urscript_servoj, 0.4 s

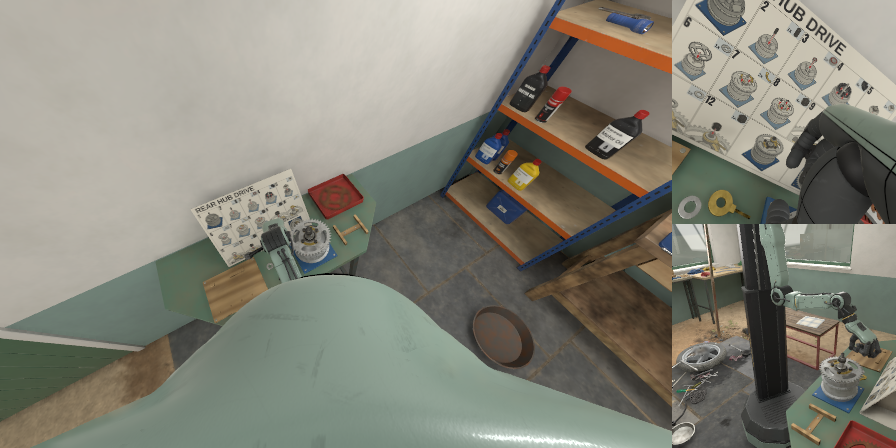R joints -24 2 100 -5 -65 6, 553 213 141, 2 -1 -100, 95 31 1, 25, tips 22 26 128, 22 87 131, 8 52 90, -13 49 79. Torso joints 827. Base. Head -3 58. Camera 99 -4 992, 53 -3 -85, -5 -100 0
servoj([-0.4189, 0.0308, 1.7489, -0.0849, -1.1261, 0.1117])
rq_move(200)
set_thumb([0.022, 0.026, 0.128])
set_index([0.022, 0.087, 0.131])
set_middle([0.008, 0.052, 0.090])
set_ring([-0.013, 0.049, 0.079])
set_torso([0.827])
set_base([0.000, 0.000, 0.0000])
set_head([-0.0548, 1.0132])

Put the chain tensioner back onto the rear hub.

servoj([-0.4914, 0.0580, 1.5017, -0.1687, -0.9301, 0.2659])
set_thumb([0.022, 0.025, 0.128])
set_base([0.000, 0.000, 0.0002])
